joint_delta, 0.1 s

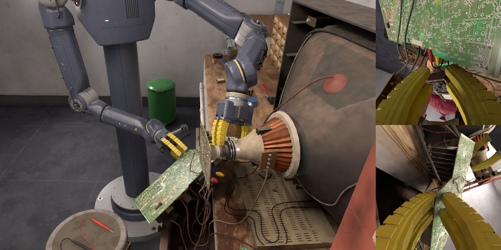R joints 1 -1 -44 79 -100 -45 -121, 547 55 7, 99 14 10, -4 -42 90, 3. L joints 69 24 -75 73 -130 64 -156, 791 65 164, 42 -40 -81, 19 92 -35, 23. Camera 1323 -325 685, -75 38 -54, 45 89 0

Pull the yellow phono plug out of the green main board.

R498499501503503505492497 L486484502473495474503499
